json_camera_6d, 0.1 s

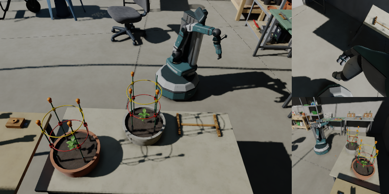R 708 -404 2015, 26 35 90, -1 93 -37, 35, tips 15 22 124, 24 71 125, 6 71 125. Base. Camera 1911, 2 -70 -71
{"arm": {"position": [0.708, -0.404, 2.015], "rotation": [0.964, -0.090, -0.248, -0.008, 0.931, -0.366], "gripper": 0.035, "thumb": [0.015, 0.022, 0.124], "index": [0.024, 0.071, 0.125], "middle": [0.006, 0.071, 0.125]}, "base": [0.000, 0.000, 0.000]}

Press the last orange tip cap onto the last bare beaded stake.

{"arm": {"position": [0.697, -0.389, 2.021], "rotation": [0.960, -0.086, -0.265, -0.021, 0.927, -0.374], "gripper": 0.034, "thumb": [0.015, 0.022, 0.124], "index": [0.024, 0.072, 0.125], "middle": [0.006, 0.071, 0.125]}, "base": [0.000, 0.000, 0.000]}
